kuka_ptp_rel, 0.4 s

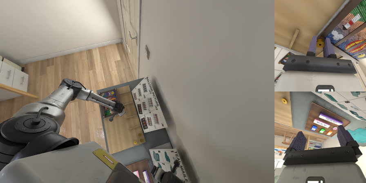R joints -48 -5 0 141 0 -105 1, 75 -211 1077, -20 7 -98, -7 -100 -6, 94. L joints 27 44 -95 93 31 -52 -119, 256 245 878, 0 0 -100, 22 98 0, 23. Torso joints 673. Base. Camera 207 31 1796, 30 20 -93, 56 -83 0

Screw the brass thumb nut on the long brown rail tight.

R: PTP_REL {A1 0.07, A2 0.05, A3 0.10, A4 0.01, A5 0.07, A6 -0.06, A7 -0.03}
L: PTP_REL {A1 -0.04, A2 -0.08, A3 0.08, A4 -0.05, A5 -0.02, A6 0.00, A7 0.13}
L: GRIP(32.9)
